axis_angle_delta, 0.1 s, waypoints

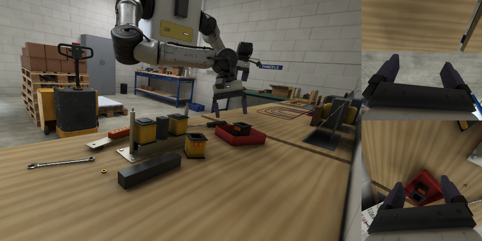R 575 -75 125, 31 8 -95, -73 -62 -29, 80. L 249 373 228, 0 0 -100, 0 -100 0, 94. Base. Camera 962 -583 252, -77 58 -27, 58 81 10

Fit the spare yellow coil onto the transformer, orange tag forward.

right position: 0.7 -11.9 -0.2; rotation: -0.11 0.25 -0.96 52.2
left position: 0.0 0.0 0.0; rotation: 1.00 0.01 -0.05 0.1
base: 0.0 0.0 0.0
